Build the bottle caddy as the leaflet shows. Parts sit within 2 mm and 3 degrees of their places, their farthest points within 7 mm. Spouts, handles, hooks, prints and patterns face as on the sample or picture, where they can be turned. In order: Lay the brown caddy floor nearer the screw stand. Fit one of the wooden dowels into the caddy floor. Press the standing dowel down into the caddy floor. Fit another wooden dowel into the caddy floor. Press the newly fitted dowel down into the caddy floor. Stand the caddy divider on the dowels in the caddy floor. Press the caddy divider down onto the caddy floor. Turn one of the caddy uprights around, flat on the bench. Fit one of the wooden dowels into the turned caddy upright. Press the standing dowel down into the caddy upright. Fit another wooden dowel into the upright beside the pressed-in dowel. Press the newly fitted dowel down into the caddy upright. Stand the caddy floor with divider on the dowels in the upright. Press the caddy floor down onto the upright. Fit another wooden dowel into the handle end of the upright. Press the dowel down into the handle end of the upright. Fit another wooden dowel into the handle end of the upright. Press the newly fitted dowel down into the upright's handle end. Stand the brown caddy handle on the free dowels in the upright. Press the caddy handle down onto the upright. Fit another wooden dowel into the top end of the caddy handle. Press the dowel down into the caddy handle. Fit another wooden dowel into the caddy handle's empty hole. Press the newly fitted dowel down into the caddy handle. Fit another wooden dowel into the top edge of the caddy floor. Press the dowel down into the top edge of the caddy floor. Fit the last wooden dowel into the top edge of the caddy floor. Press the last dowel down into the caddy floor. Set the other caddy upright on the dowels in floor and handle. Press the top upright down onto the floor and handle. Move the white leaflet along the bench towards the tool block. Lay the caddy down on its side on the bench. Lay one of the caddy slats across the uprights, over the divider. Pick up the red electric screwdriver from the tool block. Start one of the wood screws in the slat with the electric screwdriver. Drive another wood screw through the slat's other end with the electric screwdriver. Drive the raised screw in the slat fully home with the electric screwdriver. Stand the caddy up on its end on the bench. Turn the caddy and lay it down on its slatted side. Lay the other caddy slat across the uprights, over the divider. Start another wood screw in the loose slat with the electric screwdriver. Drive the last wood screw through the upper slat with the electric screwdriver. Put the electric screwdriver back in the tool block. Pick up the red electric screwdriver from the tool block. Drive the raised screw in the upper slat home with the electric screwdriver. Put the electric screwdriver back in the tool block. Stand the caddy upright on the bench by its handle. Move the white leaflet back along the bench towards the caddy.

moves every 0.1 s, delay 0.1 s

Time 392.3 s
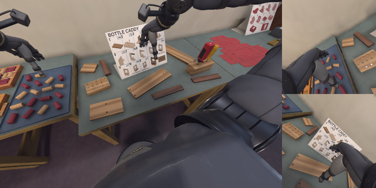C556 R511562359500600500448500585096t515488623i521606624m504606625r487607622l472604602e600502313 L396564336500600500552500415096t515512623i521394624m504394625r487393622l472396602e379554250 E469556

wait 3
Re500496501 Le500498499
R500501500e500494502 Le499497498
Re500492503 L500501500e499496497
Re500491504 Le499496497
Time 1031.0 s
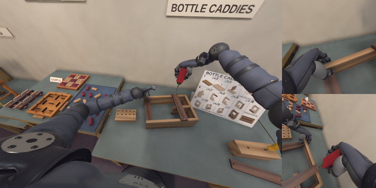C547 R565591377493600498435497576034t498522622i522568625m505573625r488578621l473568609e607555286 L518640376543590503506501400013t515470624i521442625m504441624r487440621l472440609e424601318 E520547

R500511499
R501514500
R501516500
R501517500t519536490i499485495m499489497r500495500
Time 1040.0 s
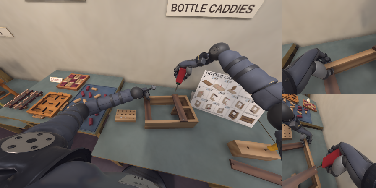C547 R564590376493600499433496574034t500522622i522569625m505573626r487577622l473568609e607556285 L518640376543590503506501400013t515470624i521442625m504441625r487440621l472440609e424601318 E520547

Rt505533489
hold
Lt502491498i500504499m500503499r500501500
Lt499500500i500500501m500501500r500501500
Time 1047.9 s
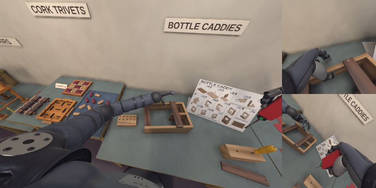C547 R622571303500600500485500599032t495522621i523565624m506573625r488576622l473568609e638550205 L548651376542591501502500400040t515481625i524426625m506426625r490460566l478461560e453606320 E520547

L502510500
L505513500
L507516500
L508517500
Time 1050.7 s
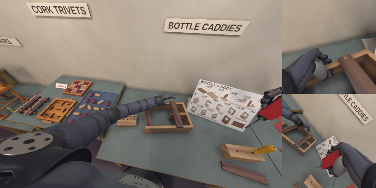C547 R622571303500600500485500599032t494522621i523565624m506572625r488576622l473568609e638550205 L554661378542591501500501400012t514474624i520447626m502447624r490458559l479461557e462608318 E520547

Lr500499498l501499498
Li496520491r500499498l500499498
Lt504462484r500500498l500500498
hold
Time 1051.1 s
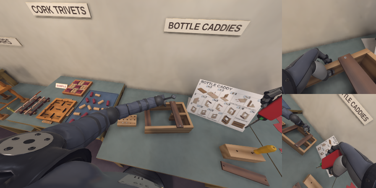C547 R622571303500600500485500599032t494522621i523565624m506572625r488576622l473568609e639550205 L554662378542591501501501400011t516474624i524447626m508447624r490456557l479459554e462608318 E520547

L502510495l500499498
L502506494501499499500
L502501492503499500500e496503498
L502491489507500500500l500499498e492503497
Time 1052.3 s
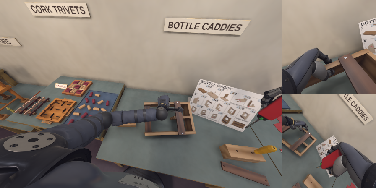C547 R622571302499600500485500599032t494522621i523565624m506572625r488576622l473568609e638550205 L553638361541581542501546411012t516474624i524447626m508447625r490457556l478458551e452613312 E520547

L499477470517500500500e499507492
L499479468518501500500e501507491
L500481468518501500500e502507491
L500484467517500500500e504507491
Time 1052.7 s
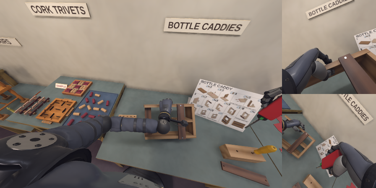C547 R622571303500600500485500599032t494522621i523565624m506572625r488576622l473568609e638550205 L553629349541567561500567426012t516474624i524447626m508447625r490457556l478458551e452617308 E520547

L500486466517500500500e505506491
L500488465517500500500e505506490
L499491465517500500500e506507490
L499493464518500500500e507507490
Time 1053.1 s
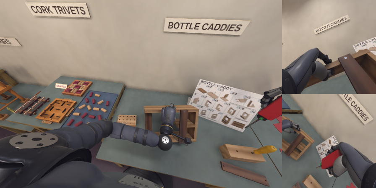C547 R622571303500600500485500599032t494522621i523565624m506572625r488576622l473568609e638550205 L553624335541550576500584445012t516474624i524447626m508447625r490457556l478458551e455620304 E520547

L499496465518500500500e508506490
L500498465517500500500e509506489
L500500467516500500500e509506489
L499502470515500500500
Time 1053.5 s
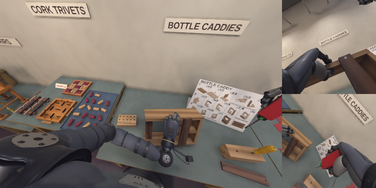C547 R622571303500600500485500599032t494522621i523565624m506572625r488576622l473568609e638550205 L554622321541529587500595468012t516474624i524447626m508447625r490457556l478458551e459622300 E520547

L499503473513500500500e505507485
L499504477511500500500e502509482
L499505479510500500500e502508484
L499506481510500500500e502507484
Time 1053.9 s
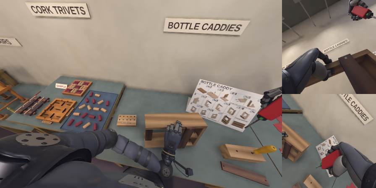C547 R622571303500600500485500599032t494522621i523565624m506572625r488576622l473568609e638550205 L554623310541514590500599485011t516474624i524447626m508447625r490457556l478458551e460626293 E520547

L500507482510500500500e501507483
L500506485509500501500e501506487
L500505488507500501500
L500504492505500500500
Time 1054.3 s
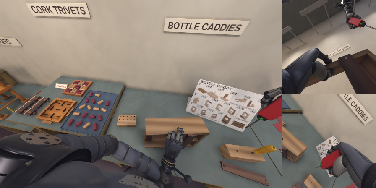C547 R622571303500600500485500599032t495522621i523565624m506572625r488576622l473568609e638550205 L554625303540502591499600498011t516474624i524447626m508447625r490457556l478458551e461628287 E520547

L500502496e500502493
L499501499501500500500
hold
hold
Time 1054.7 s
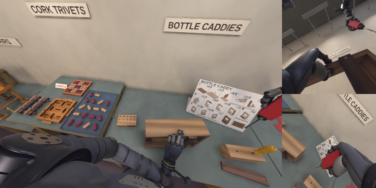C547 R622571303500600500485500599032t495522621i523565624m506572625r488576622l473568609e638550205 L554626302540499592500600501011t516474624i524447626m508447625r490457556l478458551e462629285 E520547

L500498499m497517490
hold
hold
hold
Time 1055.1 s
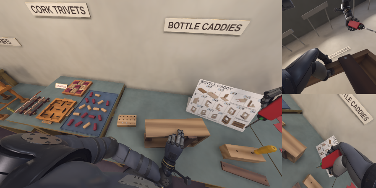C547 R622571303500600500485500599032t495522621i523565624m506572625r488576622l473568609e638550205 L554626302540500591500600501011t515474624i524447626m506447625r490457556l478458551e461629285 E520547

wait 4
L499500499t502472491i497514494m500512493
Lt500492498i499504498m500504498
Lt500501500i499499500m499499500
Lt499502500i499498500m498498500
L500500500t500502500i500497500m500497500
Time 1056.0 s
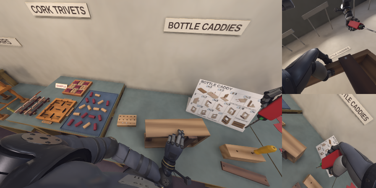C547 R622571303500600500485500599032t495522621i523565624m506572625r488576622l473568609e638550205 L554626302540499591500600501015t516476625i524446626m506446625r490457556l478458551e462629285 E520547

Lt500503500i500494500m499495500
L499500500t500509499i500483499m499484500r500501502l500500503
Lt500510500i499485500m500481500r500502506l501502505
Lt500505500i500486499r500502504l501503506
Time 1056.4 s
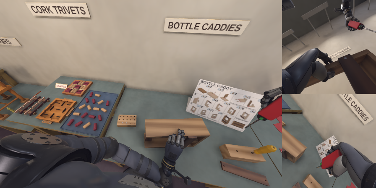C547 R622571303500600500485500599032t495522621i523565624m506572625r488576622l473568609e638550205 L554626302540499591500600501032t515482624i524435626m505435625r490458557l478458552e462629285 E520547

Lt500498500r500503504l500501503
Lr500502504l500500502
Lr500502505l500500502
Lr500500505
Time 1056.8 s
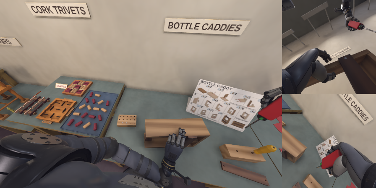C547 R622571303500600500485500599032t495522621i523565624m506572625r488576622l473568609e638550205 L554626302540499592500600501043t515483624i524425625m506425625r490461562l478460557e462629285 E520547

Lr500499505
Lr499498504l500500501
Lr499498504l500501501
hold
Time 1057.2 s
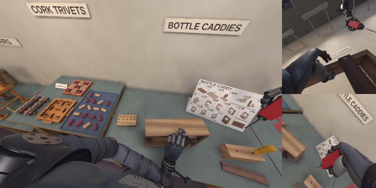C547 R622571303500600500485500599032t495522621i523565624m506572625r488576622l473568609e638550205 L554626302540499592500600501042t515482624i524425625m506424625r490460567l478460559e462629285 E520547

Rt515532493i498483494m499487495
hold
L499500501l501500500
L498501499r500500501
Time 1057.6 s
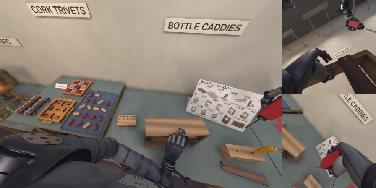C547 R622571303500600500485500599032t495522621i523565624m505572625r488576622l473568609e638550205 L554626302540499592500600501042t515482624i524425625m506424625r490459568l478461559e462629285 E520547

L497502495
L494502488
L492501482500501500500r500500498e491505488
L490501479500501501500e487507482
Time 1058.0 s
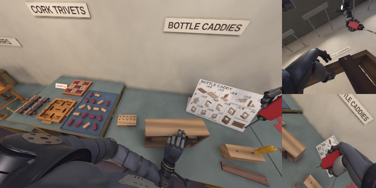C547 R622571303500600500485500599032t495522621i523565624m505572625r488576622l473568609e638550205 L552627298541499591500600501042t515482624i524425625m506424625r490459569l479461560e460630282 E520547

L490499478500502501500
L493496481499505501500
L497493488497508502500r500500499
L503488498496512503500
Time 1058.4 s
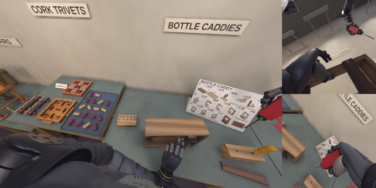C547 R622571303500600500485500599032t495522621i523565624m505572625r488576622l473568609e638550205 L549626290545502589498600499042t515482624i524425625m506424625r490459567l479461559e454631280 E520547

L510480506496516504500
L517473513496517505500
L522468519496516505500
Rt513533492m500487495 L526465523496515505500
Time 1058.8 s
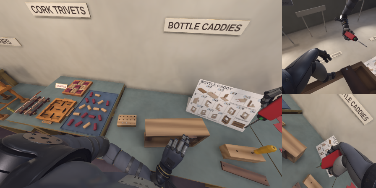C547 R622571303500600500485500599032t495522621i523565624m505572625r488576622l473568609e638550205 L556617293563511577490599494042t515482624i524425625m506424625r490460566l479461559e450627292 E520547

L527463527496514506500
L526462530497512506500e507479536
L524462532497510506500e508477535
L520464536497507507500e506476533
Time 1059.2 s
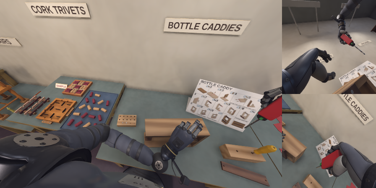C547 R622571303500600500485500599032t495522621i523565624m506572625r488576622l473568609e638550205 L567602304575520562480598492042t515482624i524425625m506424625r490460566l479461559e452618306 E520547

L513466539496505508500e503474531
L502471541495502509500e496473530
L490477541494499510500e488472528
L477485539492495511500e480473523
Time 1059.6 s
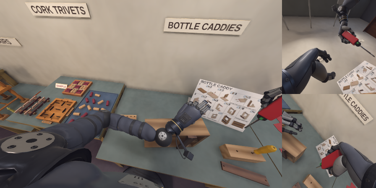C547 R622571303500600500485500599032t495522621i523565624m506572625r488576622l473568609e638550205 L571589320575534556468594487042t515482624i524425625m506424625r490460566l479461559e450607319 E520547

L468491536491492511500e475475519
L460496532490492511500e469477514
L456499528488492511500e465476512
L453499525487492511500e463473510
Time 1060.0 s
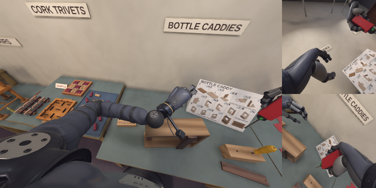C547 R622571303500600500485500599032t495522621i523565624m506572625r488576622l473568609e638550205 L557586335563553557455584471042t515482624i524425625m506424625r490460566l479461559e437596326 E520547

L452499523486493511500e460470508
L451499522485495511500
L450500520485497511500
L449501518486498511500
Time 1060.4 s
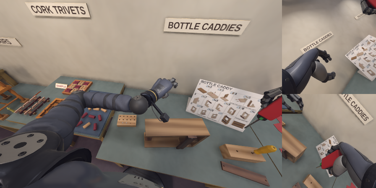C547 R622571303500600500485500599032t495522621i523565624m506572625r488576622l473568609e638550205 L536587345548573549446568450042t515482624i524425625m506424625r490460566l479461559e419583327 E520547

L449503517487499510500e451462487
L449504515487500510500
L449506514488500510500
L449508514489500510500
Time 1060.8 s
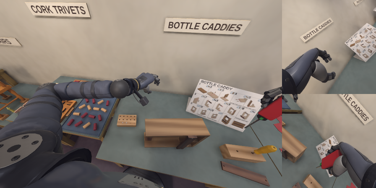C547 R622571303500600500485500599032t495522621i523565624m506572625r488576622l473568609e638550205 L513588351535587534438549439042t515482624i524425625m506424625r490460566l479461559e398568319 E520547

L449510513489501510500
L449511512490502509500
L449512512491502509500
L450512512492502509500
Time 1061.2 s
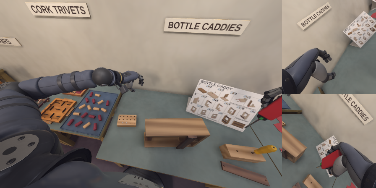C547 R622571303500600500485500599032t495522621i523565624m506572625r488576622l473568609e638550205 L491593357523595520432530434042t515482624i524425625m506424625r490460566l479461559e384559307 E520547

L450513511492502510500
L449514511492502510500
L450514511492502509500
L455513510493502508500
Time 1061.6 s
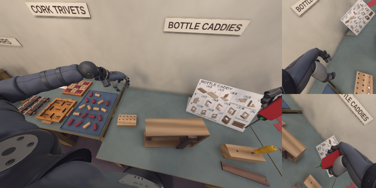C547 R622571303500600500485500599032t495522621i523565624m506572625r488576622l473568609e638550205 L469599361510599508427513433042t515482624i524425625m506424625r490460566l479461559e378554297 E520547

L462511508494501508500
L473507505496501506500
L484504503498501503500
L493502501
